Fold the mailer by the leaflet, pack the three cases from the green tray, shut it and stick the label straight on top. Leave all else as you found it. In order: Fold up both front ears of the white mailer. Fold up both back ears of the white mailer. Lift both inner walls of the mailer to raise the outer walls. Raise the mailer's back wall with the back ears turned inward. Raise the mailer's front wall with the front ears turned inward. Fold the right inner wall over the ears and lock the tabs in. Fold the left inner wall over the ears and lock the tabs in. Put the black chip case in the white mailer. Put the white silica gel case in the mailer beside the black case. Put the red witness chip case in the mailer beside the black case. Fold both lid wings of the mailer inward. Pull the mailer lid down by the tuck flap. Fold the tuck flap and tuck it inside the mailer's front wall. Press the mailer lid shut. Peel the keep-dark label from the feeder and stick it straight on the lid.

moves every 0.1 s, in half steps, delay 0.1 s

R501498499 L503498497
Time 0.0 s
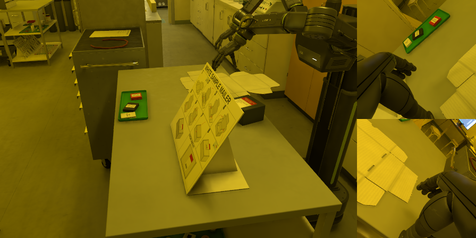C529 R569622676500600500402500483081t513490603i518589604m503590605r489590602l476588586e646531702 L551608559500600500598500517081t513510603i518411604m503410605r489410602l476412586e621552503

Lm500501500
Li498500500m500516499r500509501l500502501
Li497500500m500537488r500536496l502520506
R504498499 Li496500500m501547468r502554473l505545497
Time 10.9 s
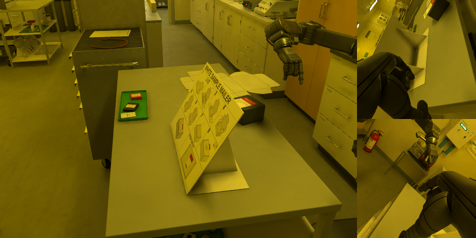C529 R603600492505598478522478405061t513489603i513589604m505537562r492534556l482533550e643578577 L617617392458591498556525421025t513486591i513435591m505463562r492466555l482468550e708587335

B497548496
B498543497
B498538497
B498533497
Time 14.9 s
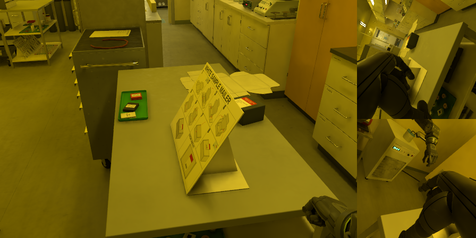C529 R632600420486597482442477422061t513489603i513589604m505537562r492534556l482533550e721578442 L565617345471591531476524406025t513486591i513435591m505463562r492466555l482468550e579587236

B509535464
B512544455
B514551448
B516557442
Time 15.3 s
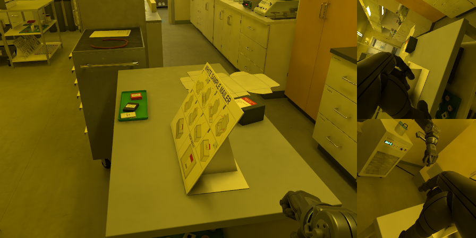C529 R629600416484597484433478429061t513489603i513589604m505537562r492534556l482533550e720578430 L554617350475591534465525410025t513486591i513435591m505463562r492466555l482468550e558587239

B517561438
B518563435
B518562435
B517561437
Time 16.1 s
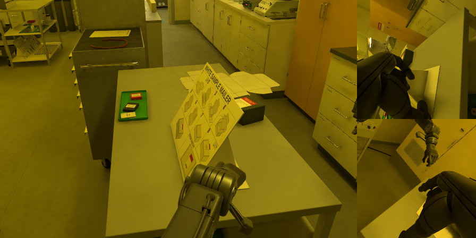C529 R619600407480598491412478458061t513489603i513589604m505537562r492534556l482533550e710578388 L525617372489591541435525428025t513486591i513435591m505463562r492466555l482468550e490587267

B507526473
B504516484
B501507494
B500506497
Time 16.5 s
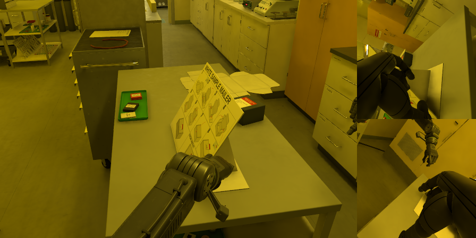C529 R617600406479598492409478464061t513489603i513589604m505537562r492534556l482533550e706578378 L521617378492591541430525433025t513486591i513435591m505463562r492466555l482468550e476587278

B499512495
B499522492
B499531489
B500538486
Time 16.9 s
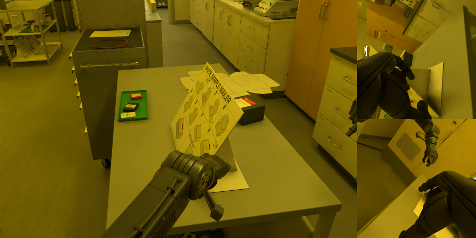C529 R614600404479597492409477466061t513489603i513589604m505537562r492534556l482533550e702578375 L517617377492591541429524434025t513486591i513435591m505463562r492466555l482468550e471587278

B500545483
B500551481
B499556479
B499560477
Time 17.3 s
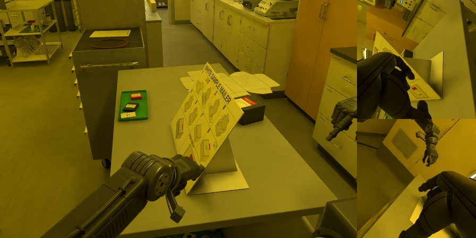C529 R600600399478597493407477470061t513489603i513589604m505537562r492534556l482533550e687578366 L501617377495591542426524438025t513486591i513435591m505463562r492466555l482468550e452587280

B500564476
B500566475
B500567474
B500567475
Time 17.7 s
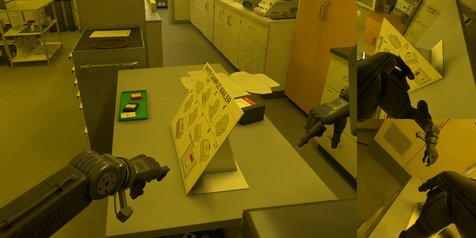C529 R580600392478597495405478477061t513489603i513589604m505537562r492534556l482533550e666578353 L480617378498591542421525443025t513486591i513435591m505463562r492466555l482468550e425587285

B500566475
B500564476
B499560477
B499556479
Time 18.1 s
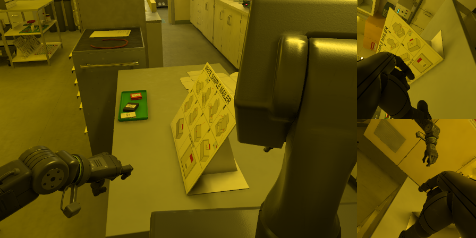C529 R560600387478598497404478485061t513489603i513589604m505537562r492534556l482533550e642578342 L459617380501591542417525449025t513486591i513435591m505463562r492466555l482468550e397587292

B500550481
B500544484
B499537486
B499530489
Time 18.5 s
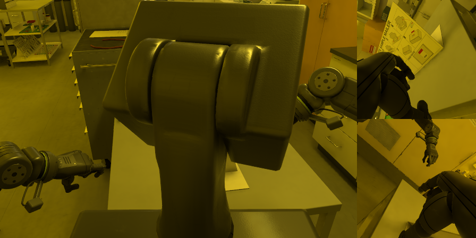C529 R544600384478598498403478490061t513489603i513589604m505537562r492534556l482533550e623578334 L444617383504591542415525454025t513486591i513435591m505463562r492466555l482468550e376587298

B500522492
B500513495
B500506497
B499505495
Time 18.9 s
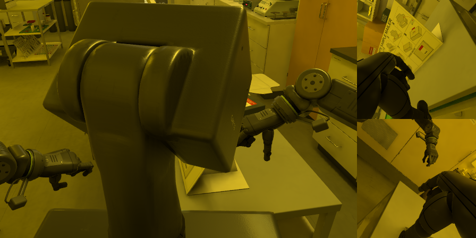C529 R538600383478598498403478492061t513489603i513589604m505537562r492534556l482533550e615578331 L438617384505591542414525456025t513486591i513435591m505463562r492466555l482468550e366587302

B498512489
B497521481
B495530473
B494538466
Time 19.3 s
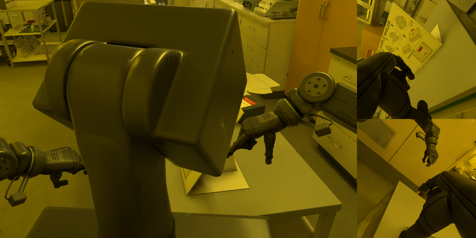C529 R538600380477597499403477496061t513489603i513589604m505537562r492534556l482533550e611578326 L437617386506591542412524460025t513486591i513435591m505463562r492466555l482468550e362587305

B494545460
B494551454
B493557450
B492561446
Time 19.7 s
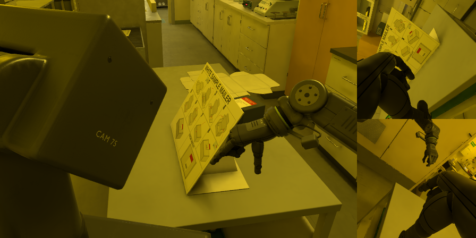C529 R529600373478597502403477509061t513489603i513589604m505537562r492534556l482533550e597578311 L430617391511591541407524471025t513486591i513435591m505463562r492466555l482468550e347587320

B492564443
B492566440
B492568439
B493568440
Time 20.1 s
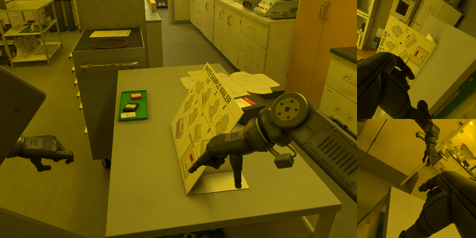C529 R517600364479597506406478525061t513489603i513589604m505537562r492534556l482533550e574578292 L422617399518591538404525488025t513486591i513435591m505463562r492466555l482468550e328587343

B493566441
B492563443
B492560446
B493556450
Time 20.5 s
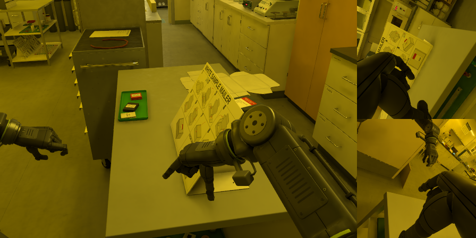C529 R503600358480598510412478542061t513489603i513589604m505537562r492534556l482533550e546578276 L416617409525591534403525505025t513486591i513435591m505463562r492466555l482468550e314587371

B494550455
B494543461
B495536468
B496529475
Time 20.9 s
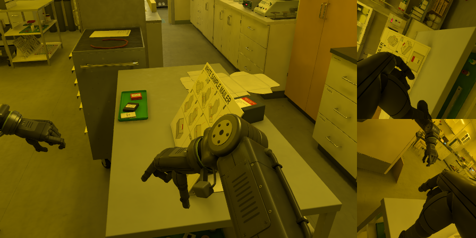C529 R492600355482598512418478553061t513489603i513589604m505537562r492534556l482533550e523578268 L413617417529591530405525517025t513486591i513435591m505463562r492466555l482468550e306587394

B497521482
B498512489
hold
hold
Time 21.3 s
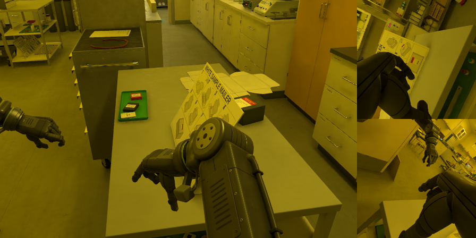C529 R488600354482598513421478557061t513489603i513589604m505537562r492534556l482533550e513578265 L412617420531591529406525522025t513486591i513435591m505463562r492466555l482468550e304587404

hold
hold
hold
hold
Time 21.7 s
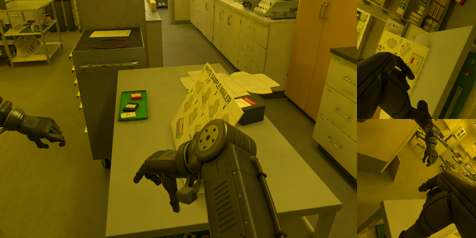C529 R489600354482597513421478556061t513489603i513589604m505537562r492534556l482533550e513578265 L412617420530591529406525522025t513486591i513435591m505463562r492466555l482468550e304587404

hold
hold
B500502499
B500508494
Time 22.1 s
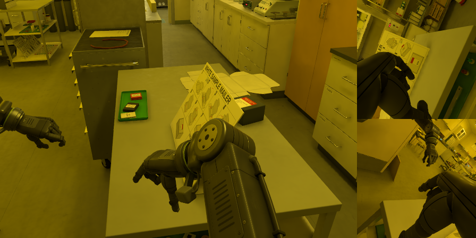C529 R488600354482597513421478556061t513489603i513589604m505537562r492534556l482533550e513578265 L412617420530591529406525522025t513486591i513435591m505463562r492466555l482468550e304587404

B500517485
B500528476
B501538468
B501546462
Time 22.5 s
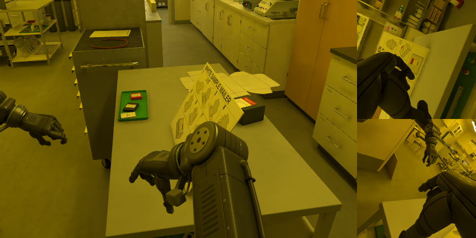C529 R485600354482597514424477561061t513489603i513589604m505537562r492534556l482533550e506578265 L412617424532591528407524527025t513486591i513435591m505463562r492466555l482468550e303587412

B502553456
B502558451
B503562447
B503564446
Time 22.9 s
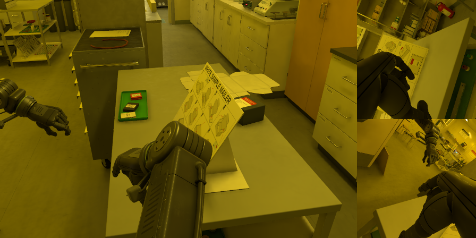C529 R475600358485597516433478571061t513489603i513589604m505537562r492534556l482533550e485578266 L412617437535591523411525539025t513486591i513435591m505463562r492466555l482468550e302587438

B503565446
B502563447
B502560449
B502555454
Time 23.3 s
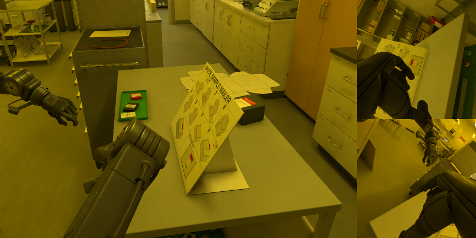C529 R463600363488598518445478581061t513489603i513589604m505537562r492534556l482533550e458578271 L414617452539591517419525553025t513486591i513435591m505463562r492466555l482468550e307587470

B502548460
B501540466
B500531473
B500521482
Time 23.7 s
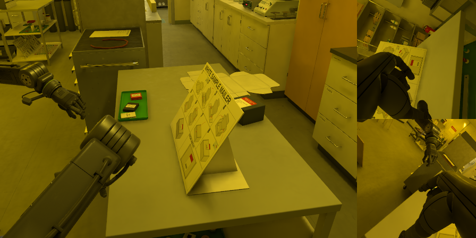C529 R455600369490598520456478587061t513489603i513589604m505537562r492534556l482533550e436578278 L418617462540591512426525563025t513486591i513435591m505463562r492466555l482468550e315587497

B500511491
B500505497
B501505499
B502511499
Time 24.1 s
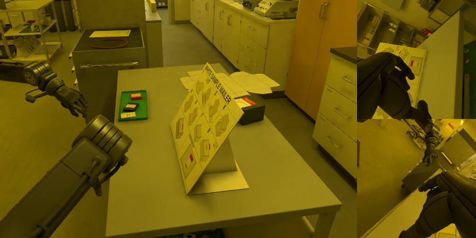C529 R454600369490597520457477588061t513489603i513589604m505537562r492534556l482533550e433578280 L419617463541591511427524564025t513486591i513435591m505463562r492466555l482468550e316587501

B502518498
B503524497
B504529496
B505534495
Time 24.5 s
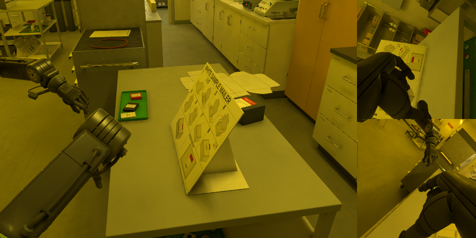C529 R453600377491597520458478588061t513489603i513589604m505537562r492534556l482533550e432578286 L417617471541591511428525565025t513486591i513435591m505463562r492466555l482468550e315587508

B505539495
B506544494
B507549493
B507553493
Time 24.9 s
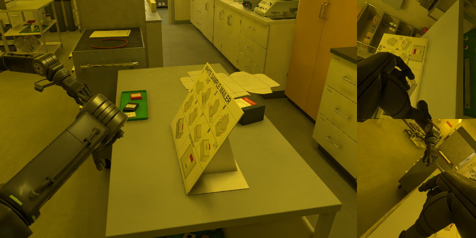C529 R450600392491597521459477589061t513489603i513589604m505537562r492534556l482533550e427578301 L416617487541591510429524566025t513486591i513435591m505463562r492466555l482468550e314587525

B507557493
B508560492
B509563491
B509565491
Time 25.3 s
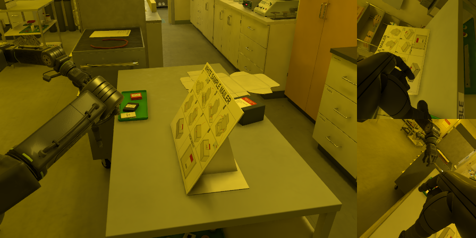C529 R445600415491597521461478589061t513489603i513589604m505537562r492534556l482533550e421578323 L414617511541591509431525568025t513486591i513435591m505463562r492466555l482468550e313587550

B509568491
B510569491
B510570490
B510571490
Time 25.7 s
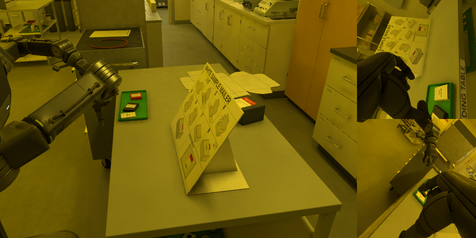C529 R441600441492597521464478591061t513489603i513589604m505537562r492534556l482533550e414578350 L412617538541591508432525570025t513486591i513435591m505463562r492466555l482468550e312587579

B510571490
B510570491
B509569491
B509568491
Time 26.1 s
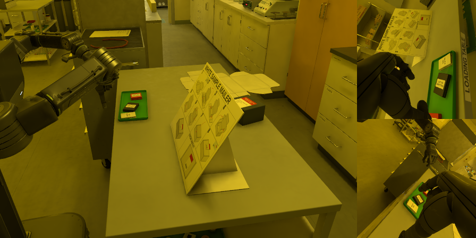C529 R437600469493597521466478592061t513489603i513589604m505537562r492534556l482533550e407578379 L411617567542591507435525571025t513486591i513435591m505463562r492466555l482468550e313587611

B509566491
B509564491
B508561492
B508557492
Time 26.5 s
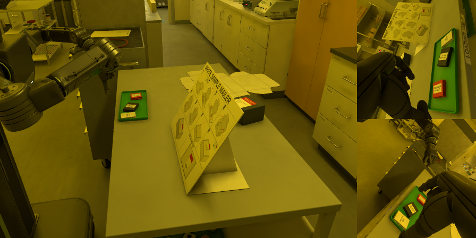C529 R434600495493598521469478592061t513489603i513589604m505537562r492534556l482533550e402578406 L411617593542591506437525573025t513486591i513435591m505463562r492466555l482468550e314587640

B508554493
B507550493
B506545494
B505540495
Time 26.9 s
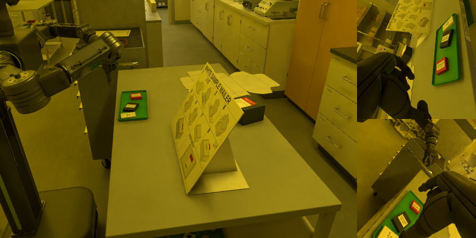C529 R432600516494598521471478593061t513489603i513589604m505537562r492534556l482533550e398578428 L411617614542591505438525575025t513486591i513435591m505463562r492466555l482468550e315587664

B505536495
B504530496
B503524497
B502519497
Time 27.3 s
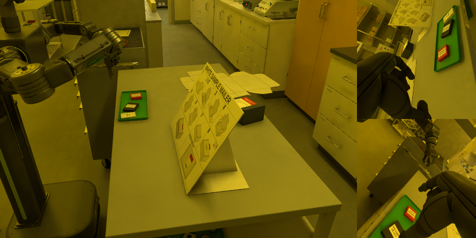C529 R431600529494598521472478593061t513489603i513589604m505537562r492534556l482533550e396578442 L412617628542591504439525575025t513486591i513435591m505463562r492466555l482468550e316587680

B502514498
B501507499
hold
hold
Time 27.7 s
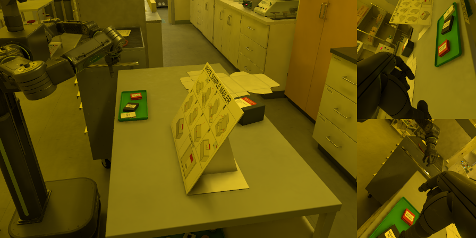C529 R431600533494598521473478594061t513489603i513589604m505537562r492534556l482533550e395578448 L412617632542591504440525576025t513486591i513435591m505463562r492466555l482468550e317587686

hold
hold
hold
hold
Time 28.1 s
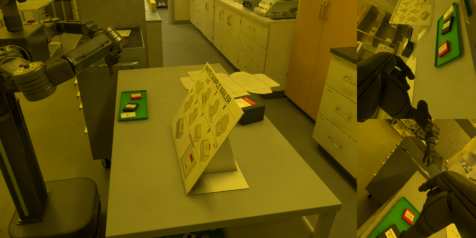C529 R431600533494597522473478594061t513489603i513589604m505537562r492534556l482533550e395578448 L412617632542591504439525576025t513486591i513435591m505463562r492466555l482468550e317587686

B507502500
B519506500
B532510499
B542512499
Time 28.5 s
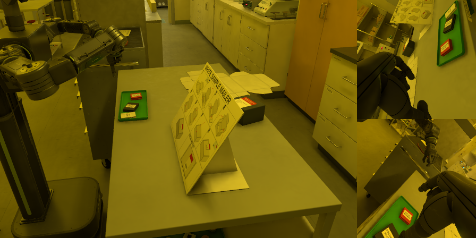C529 R435599534495597522473478594061t513489603i513589604m505537562r492534556l482533550e398578450 L416616633542590504440525576025t513486591i513435591m505463562r492466555l482468550e320587688

B548514499
B548515499
B543513499
B533510500
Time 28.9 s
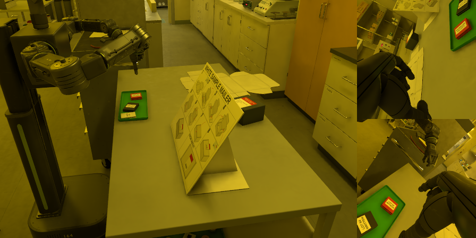C529 R456600544494597521473478594061t513489603i513589604m505537562r492534556l482533550e416578459 L437618643542591504440524576025t513486591i513435591m505463562r492466555l482468550e339587697

B521506500
hold
hold
hold
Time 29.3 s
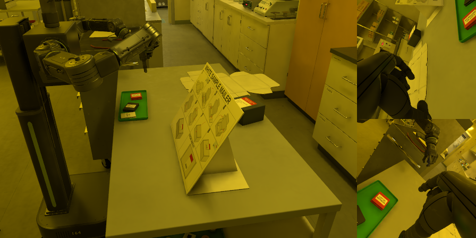C529 R462600547494598521473478594061t513489603i513589604m505537562r492534556l482533550e425578462 L443617646542591504440525576025t513486591i513435591m505463562r492466555l482468550e348588701

hold
hold
hold
hold
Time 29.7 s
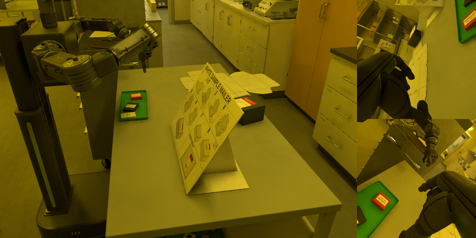C529 R462600547494597521473478594061t513489603i513589604m505537562r492534556l482533550e425578463 L443617646542591504440525576025t513486591i513435591m505463562r492466555l482468550e348587701

hold
R535518508500510494500t500504501i500497501 L534508501
R574538521500520489500t500508501i500492501 L572520503
R604554528500528486500t500511497i500489497 L602528506
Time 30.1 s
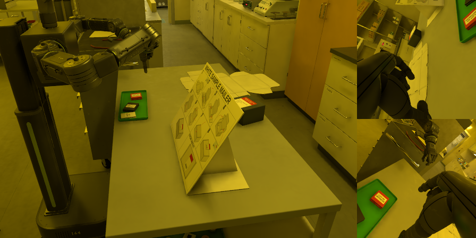C529 R465601548496598522476478594058t513491604i513587604m505537562r492534556l482533550e426578463 L446618646542591504440525576025t513486591i513435591m505463562r492466555l482468550e350586701

R612558529500530483500t500512491i500487490e534512534 L609530507
R610556529502532482500t500512487i500489487e533510535 L606528507
R607554529501532480500t500510489i500490490 L603526504500498497500e604460482
R607554529501532480500t500503499i500499500 L603526504
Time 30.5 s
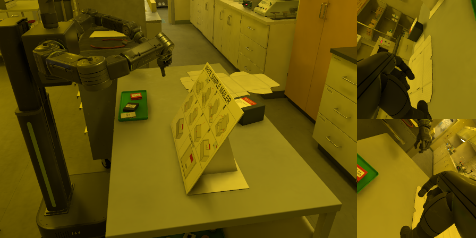C529 R485612553508597522491479597033t513507595i513570594m505537562r492534556l482533550e432581469 L465624648541591504440524576025t513486591i513435591m505463562r492466555l482468550e368578701

R610556529501532480500t500511498i501490498m500500498r500500498l501500499 L606526507
R610558529501532480500t500502498i500498498m501500500r500499500l501500500 L607530509501498499500
R610558529501532480500t500500497i500500497m500500501r500500501 L609528507
R608556530501532480500t500499498i500500499m500500501r500500501 L607528506
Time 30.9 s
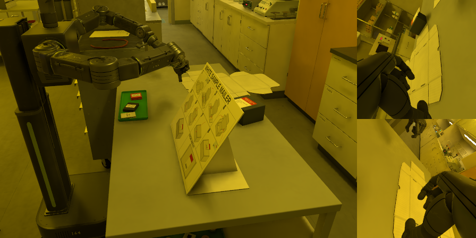C529 R505621559522596519507479598023t513515591i513563591m505537561r492533555l482533550e439583478 L484629649541591504439524576025t513486591i513435591m505463562r492466555l482468550e386574696

R608556530501532480500t500500499i500501500 L605528506
R607558529501532480500t500501500 L602532506500498497500
R600564527500530483500e530534584 L592538507
R574574521500522486500e525540576 L566556503
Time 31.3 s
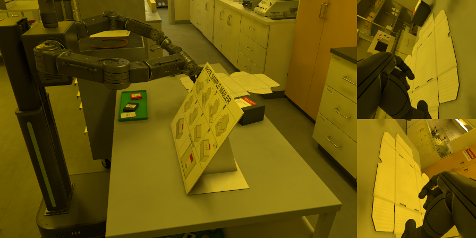C529 R525632564535593514523477595025t513514590i513565591m505537562r492534556l483533550e446589490 L503634650541591504439524575025t513486591i513435591m505463562r492466555l482468550e401580689

R548582513500514489500 L540566501
R521562505499508493500 L517552500
hold
hold
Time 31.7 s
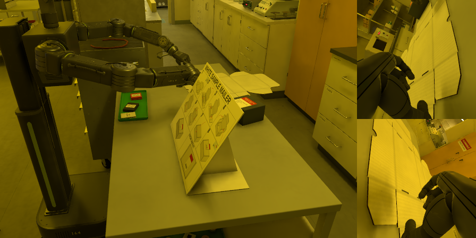C529 R534644566540591511529476593025t513513591i513565591m505537562r492534556l483533550e448596500 L510644650541591504439524575025t513486591i513435591m505463562r492466555l482468550e409589683

hold
R497500500
R499504499 L499504499
R502526496 L502526493e510510488
